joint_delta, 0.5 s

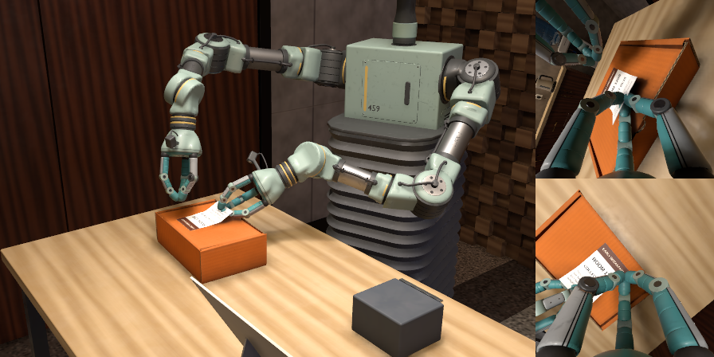R joints 105 39 -116 75 -95 66 -70, 666 -267 138, 34 16 -93, -4 -98 -19, 0, tips 0 -7 146, 6 4 147, -7 4 147. L joints 54 4 -67 92 34 -61 120, 594 -192 95, 64 -63 -44, -77 -54 -35, 0, tips 0 6 145, 7 -4 146, -6 -3 146. Torso joints 297. Base. Camera 1658 651 657, -78 -53 -34, -56 83 -1

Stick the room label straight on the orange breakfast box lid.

R439442510443494459524500t500503498i495497498m504498498 L500500500501500499501507t500487492i482510487m519511486 B500500500
